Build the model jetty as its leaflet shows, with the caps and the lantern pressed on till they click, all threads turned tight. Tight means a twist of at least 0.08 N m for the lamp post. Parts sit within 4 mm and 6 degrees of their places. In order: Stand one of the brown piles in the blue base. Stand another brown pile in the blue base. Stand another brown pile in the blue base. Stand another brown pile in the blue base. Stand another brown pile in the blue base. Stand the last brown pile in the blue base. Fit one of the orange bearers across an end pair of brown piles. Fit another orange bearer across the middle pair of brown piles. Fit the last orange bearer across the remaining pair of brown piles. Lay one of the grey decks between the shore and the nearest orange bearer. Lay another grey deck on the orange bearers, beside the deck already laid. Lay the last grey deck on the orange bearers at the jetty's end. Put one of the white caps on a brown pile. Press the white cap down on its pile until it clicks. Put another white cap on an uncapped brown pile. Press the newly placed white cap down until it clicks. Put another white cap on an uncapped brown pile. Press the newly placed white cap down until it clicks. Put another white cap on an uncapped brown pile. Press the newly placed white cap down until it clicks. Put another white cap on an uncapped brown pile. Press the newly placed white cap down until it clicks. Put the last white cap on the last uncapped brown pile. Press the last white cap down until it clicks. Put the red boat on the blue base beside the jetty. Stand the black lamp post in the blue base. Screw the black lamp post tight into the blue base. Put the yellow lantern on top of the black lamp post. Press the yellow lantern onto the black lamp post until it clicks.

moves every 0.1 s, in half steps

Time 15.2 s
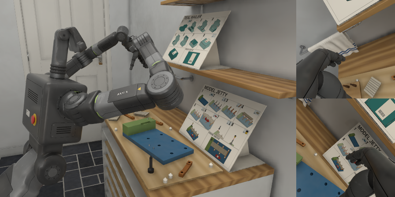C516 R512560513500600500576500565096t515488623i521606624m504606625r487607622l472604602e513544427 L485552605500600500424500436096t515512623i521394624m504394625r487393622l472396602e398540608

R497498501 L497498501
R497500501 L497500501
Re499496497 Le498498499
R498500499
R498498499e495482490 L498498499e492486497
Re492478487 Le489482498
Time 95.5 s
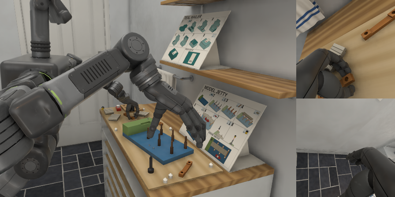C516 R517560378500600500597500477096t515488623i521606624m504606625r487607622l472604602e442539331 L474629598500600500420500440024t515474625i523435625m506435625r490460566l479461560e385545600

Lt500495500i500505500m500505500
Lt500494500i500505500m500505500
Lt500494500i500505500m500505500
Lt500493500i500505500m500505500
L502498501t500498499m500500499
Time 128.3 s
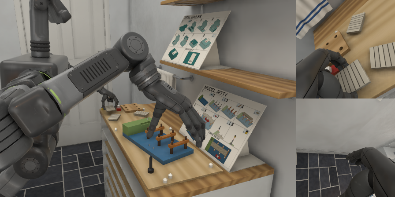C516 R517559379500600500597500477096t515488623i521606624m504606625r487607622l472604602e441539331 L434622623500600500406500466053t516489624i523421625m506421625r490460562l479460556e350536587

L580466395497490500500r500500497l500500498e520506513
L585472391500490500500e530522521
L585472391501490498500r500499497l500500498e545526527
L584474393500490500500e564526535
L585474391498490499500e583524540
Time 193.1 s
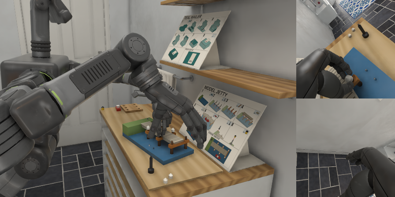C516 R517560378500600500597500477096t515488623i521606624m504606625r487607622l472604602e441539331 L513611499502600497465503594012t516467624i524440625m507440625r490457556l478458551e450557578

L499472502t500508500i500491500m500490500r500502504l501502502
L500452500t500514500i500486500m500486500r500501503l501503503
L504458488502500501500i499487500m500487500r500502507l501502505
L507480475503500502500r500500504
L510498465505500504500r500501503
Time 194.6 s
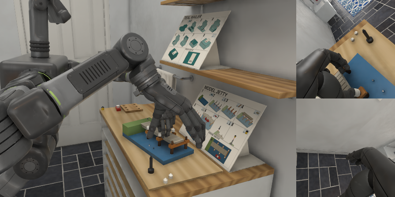C516 R517560378500600500597500477096t515488623i521606624m504606625r487607622l472604602e441539331 L515608492501600502465499594041t514480623i523425625m507425625r490460566l478461559e457555572

L498502506t502502502
L499484504t502503502
L498470503
L497472500
L496484502t500499499
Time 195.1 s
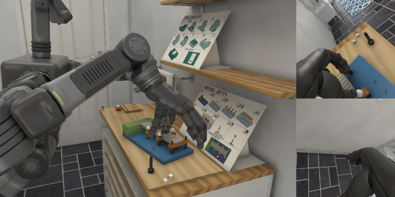C516 R517560378500600500597500477096t515488623i521606624m504606625r487607622l472604602e442539331 L515604492500600501465499594043t516483625i523425625m507425625r490460566l478461559e457553573

hold
hold
L499498502
L498490499
L500474497
L503474474500498500500
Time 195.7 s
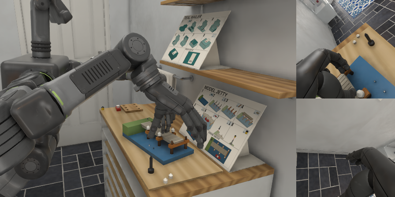C516 R517560378500600500597500477096t515488623i521606624m504606625r487607622l472604602e442539331 L515603492500600500465500594042t516482624i523425625m507425625r490460566l478461559e457552572

L508490435500496500500e536488457
L512518397499496502500e551498431
L514534381499494502500
L514548379500494500500
L514558381498494499500
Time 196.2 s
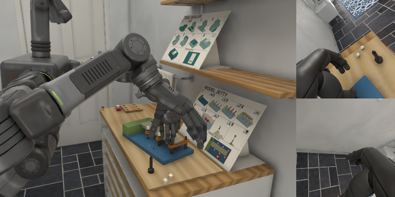C516 R517560378500600500597500476096t515488623i521606624m504606625r487607622l472604602e441539331 L518606469499600500461499592042t516482624i523425625m507425625r490460566l478461559e468553556

L512564387498494499500
L512566397498494499500e528532403
L508558415
L506544441500496497500
L502524468
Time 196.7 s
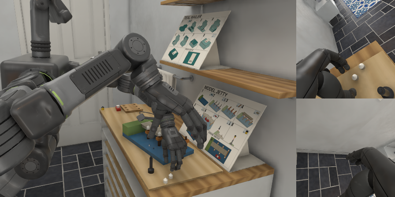C516 R517560378500600500597500477096t515488623i521606624m504606625r487607622l472604602e442539331 L521621445499600500458500591042t516482624i523425625m507425625r490460566l478461559e474561535

L500508490
L498500499
L499500502500500500500
hold
hold
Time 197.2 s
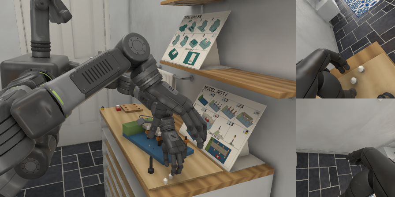C516 R517560378500600500597500477096t515488623i521606624m504606625r487607622l472604602e442539331 L522622444499600500457500590042t516482624i523425625m507425625r490460566l478461559e474561533

L497512500t499497500i500503500m500502500
L497528500t499495500i500505500m500505500
L497536500
L500526500t500496500i500505500m500505500
L499514502t500496500i500505500m500505500
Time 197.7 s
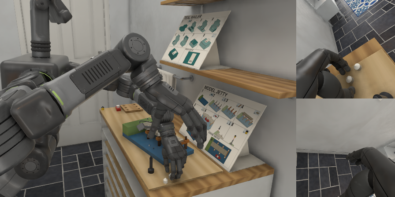C516 R517560378500600500597500477096t515488623i521606624m504606625r487607622l472604602e442539331 L521628444499600500457500590033t515478624i523429625m507429625r490460566l478461559e473565532

L499504502t500496500i500505500m500505500
Lt500496500i500505500m500505500
Lt500496500i500505500m500505500
Lt500496500i500505500m500505500
Lt500495500i500505500m500505500
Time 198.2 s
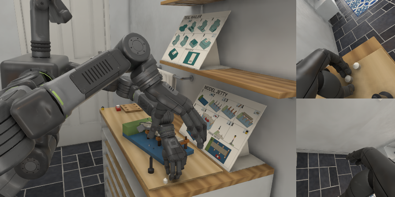C516 R517560378500600500597500477096t515488623i521606624m504606625r487607622l472604602e442539331 L522629444499600500457500590019t515472624i523438626m507438625r490460566l478461559e473566532

Lt500495500i500505500m500505500
Lt500495500i500505500m500505500
Lt500495500i500506500m500505500
L497494500t500499500i500503500m500501500
L499484502t501493498i500503499m499502499r500500499
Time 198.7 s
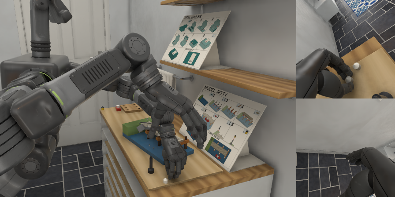C516 R517560378500600500597500477096t515488623i521606624m504606625r487607622l472604602e442539331 L522629444499600500457500590010t515468625i524443626m507443626r490460566l478461559e473565532

L501468508t501487495i499505497m499505497r500500497l501500498
L511450531500502500500t502482494i498507497m499507496
L522438560500504500500t501485495i498507497r500500497l501499497e500464543
L533434584500504500500t501485495i498508497m500508496r500500497
L539434596500504500500m500508497l500500498
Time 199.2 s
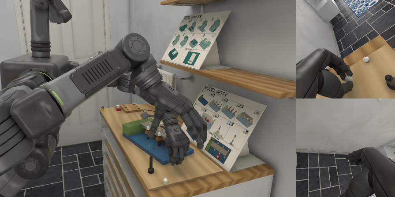C516 R517560378500600500597500477096t515488623i521606624m504606625r487607622l472604602e442538331 L526618453500600500459500591007t515465624i524443625m506443625r491460562l479460556e473559539

L541440603500506500500r500500497l500500498
L543446607500506500500
L543454610500506500500r499500497l500499498
L545464611500504500500e489486534
L543478607500504500500r500499498l500499498e493488525
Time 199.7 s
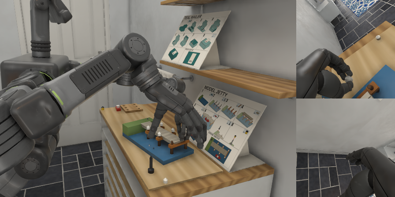C516 R517560378500600500597500477096t515488623i521606624m504606625r487607622l472604602e441539331 L537606479500600500463500593007t515465624i524443625m506443625r490460558l479460553e470555551

L537490595500504500500
L523510561
L509522527r500499499l500499498
L499520504
hold
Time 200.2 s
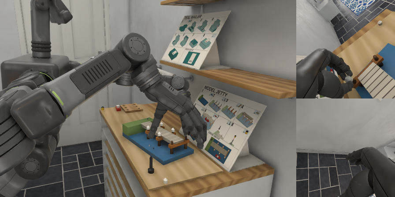C516 R517560378500600500597500476096t515488623i521606624m504606625r487607622l472604602e441539331 L542608493499600500465500594007t515465624i524443625m506443625r490459557l478458551e469557553

L497500500r499499499
hold
hold
hold
L499500504
L499508504
